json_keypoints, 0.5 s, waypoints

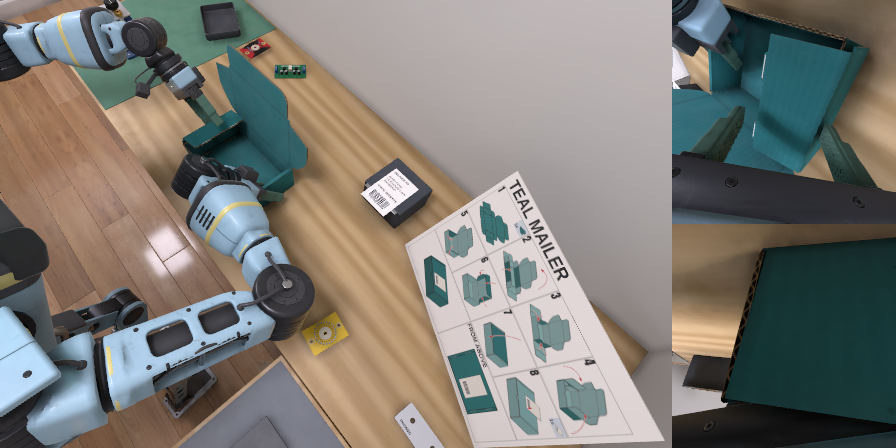R 558 -124 29, 63 -29 -72, 12 95 -27, 27. L 580 93 101, 4 -66 -75, 10 75 -65, 80. Base. Camera 294 -505 769, 37 26 -89, 65 -76 5
{"right": {"points": [482.9, -89.9, 116.2, 555.2, -147.0, 35.8, 561.0, -101.9, 22.9]}, "left": {"points": [574.1, 172.3, 191.6, 584.4, 131.1, 68.7, 574.7, 55.9, 133.8]}, "base": [0.0, 0.0, 0.000]}

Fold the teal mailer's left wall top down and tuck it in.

{"right": {"points": [484.8, -91.0, 102.5, 558.0, -150.1, 24.4, 564.4, -105.6, 10.9]}, "left": {"points": [576.0, 167.5, 182.7, 587.2, 118.5, 67.9, 579.9, 63.0, 113.6]}, "base": [-0.2, 0.1, 0.000]}
